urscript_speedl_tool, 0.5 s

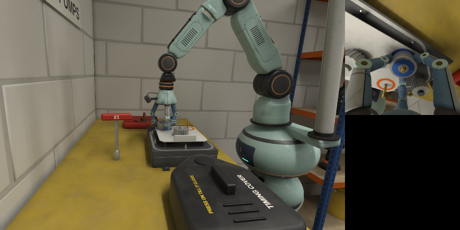R -23 210 792, 0 100 2, -19 -2 98, 48, tips 0 -31 145, 29 17 146, -26 16 145. Base. Camera 1161, 1 21 98, 100 -5 0

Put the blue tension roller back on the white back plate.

speedl(in_tool([0.000, 0.000, -0.004, 0.00, 0.00, 0.00]), a=5)
rq_move(152)
set_thumb([0.000, -0.083, 0.037])
set_index([0.098, 0.060, 0.069])
set_middle([-0.091, 0.052, 0.059])
set_base([0.000, 0.000, 0.000])
